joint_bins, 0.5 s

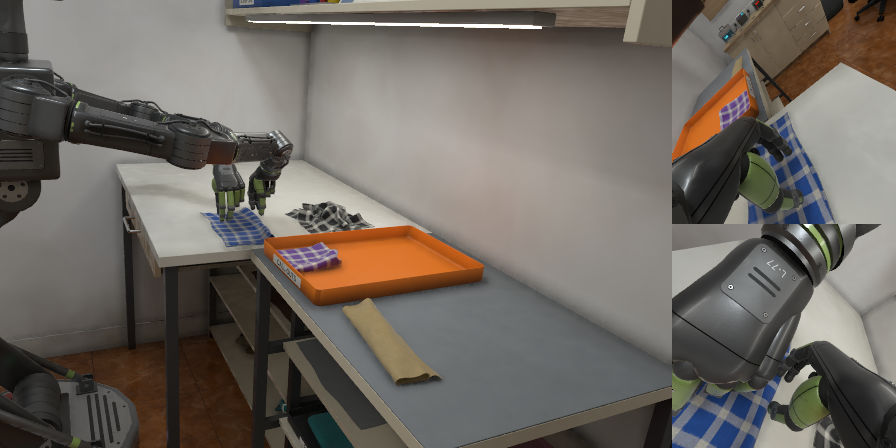R joints 78 11 -83 44 111 -65 -66, 599 -18 852, 2 0 -100, 2 100 0, 35, tips 15 22 124, 24 71 125, 6 71 125, -10 40 66, -21 39 59. L joints 72 19 -81 79 95 -58 -40, 491 -38 846, 0 -1 -100, 2 100 -1, 45, tips 13 -7 125, 22 -67 126, 4 -67 126, -10 -40 66, -21 -39 60. Torso joints 385. Base. Camera 93 -1503 1318, 43 85 -30, 90 -43 7

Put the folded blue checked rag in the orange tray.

128 128 128 128 128 128 128 92 128 128 128 128 128 128 128 128 128 128 128 128 128 128 128 128 128 128 128 128 128 128 94 128 128 128 128 135 127 129 135 127 128 128 128 128 128 128 128 128 128 128
